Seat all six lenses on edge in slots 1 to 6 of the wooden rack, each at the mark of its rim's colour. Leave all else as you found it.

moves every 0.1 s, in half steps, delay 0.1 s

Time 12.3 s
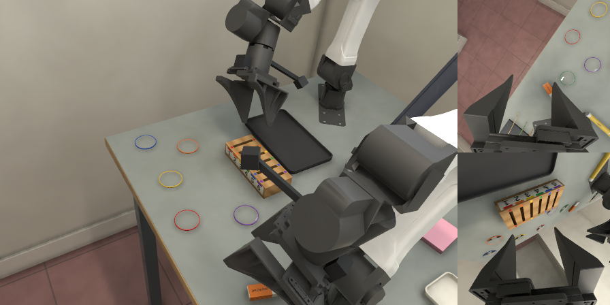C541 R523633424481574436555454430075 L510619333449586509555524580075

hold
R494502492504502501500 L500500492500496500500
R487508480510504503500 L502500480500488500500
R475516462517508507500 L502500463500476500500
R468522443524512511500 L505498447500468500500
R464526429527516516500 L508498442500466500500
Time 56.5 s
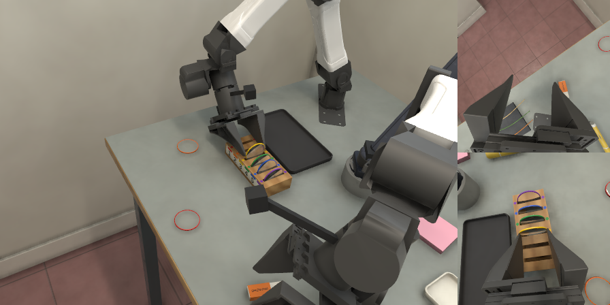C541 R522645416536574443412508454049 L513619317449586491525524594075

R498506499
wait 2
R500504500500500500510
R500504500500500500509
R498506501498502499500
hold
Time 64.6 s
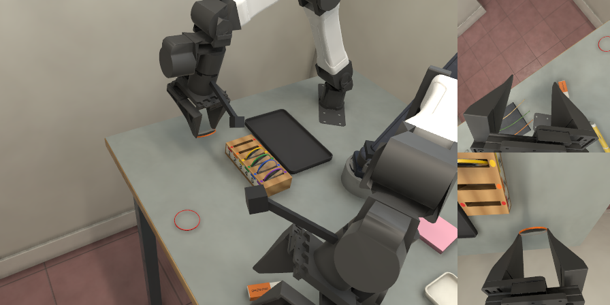C541 R496641427487598513421498439049 L513619317449586491525524594075

R549480487467508476500
R551484488467510476500
R549488487469510477500
R548490486469508477500
R542490485467508478500
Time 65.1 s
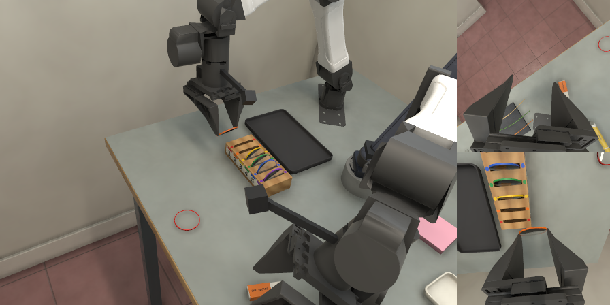C541 R508637424509599488417500445049 L513619317449586491525524594075

R537494486467510478500
R533500485467510478500
R529508487467508476500
R523514492467508478500
R516514496470508481500
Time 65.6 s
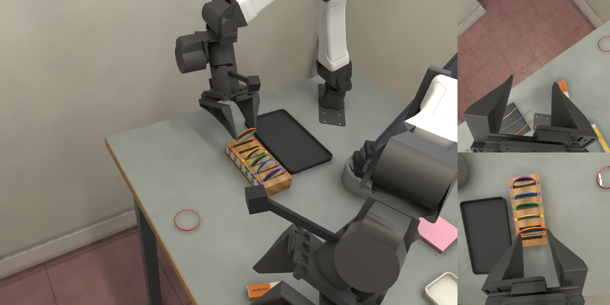C541 R518638421527588462413504450049 L513619317449586491525524594075

R509512496476506483500
R505508497481504486500
R501508498486504490500
hold
hold
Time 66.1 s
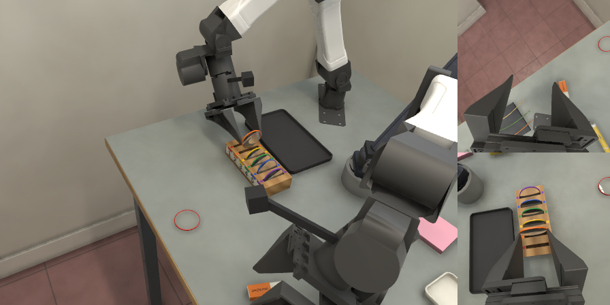C541 R520640420536575445412507453049 L513619317449586491525524594075

hold
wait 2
R496504501496500501500
R494506500494500500500
R498514501494500498500
R501520502497500497500
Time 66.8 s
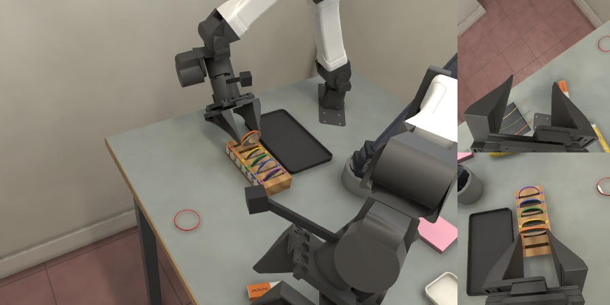C541 R519640420536574443412507453049 L513619317449586491525524594075

R501522502
R499522502501500498500
R498516501
R499512502
hold
